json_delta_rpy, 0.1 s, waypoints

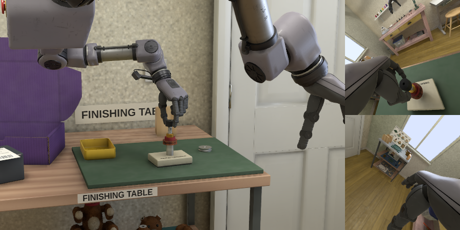R 487 -386 270, 0 0 -100, 100 0 0, 96, tips 15 -12 123, 26 105 124, 5 106 125, -16 106 122, -40 102 103. L 399 392 150, 2 -1 -100, -43 90 -1, 21, tips 15 -21 125, 23 -71 126, 5 -44 74, -11 -40 66, -27 -38 59. Base. Camera -78 -1260 524, 27 94 -20, 96 -28 0

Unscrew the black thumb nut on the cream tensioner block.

{"right": {"position": {"x": 0.0, "y": -0.2, "z": 1.4}}, "left": {"position": {"x": 0.6, "y": -3.7, "z": 1.7}, "rotation": {"roll": -0.7, "pitch": 0.3, "yaw": -28.0}, "thumb": {"thumb_x": -0.9, "thumb_y": -0.8, "thumb_z": -0.9}, "index": {"index_x": -0.2, "index_y": -0.6, "index_z": 0.3}, "middle": {"middle_x": 0.0, "middle_y": 0.2, "middle_z": -0.4}, "ring": {"ring_x": -0.3, "ring_y": -0.2, "ring_z": -1.1}, "little": {"little_x": -0.1, "little_y": -0.2, "little_z": -0.1}}, "base": {"forward": -0.1, "left": 0.4, "turn_left": 0.0}}
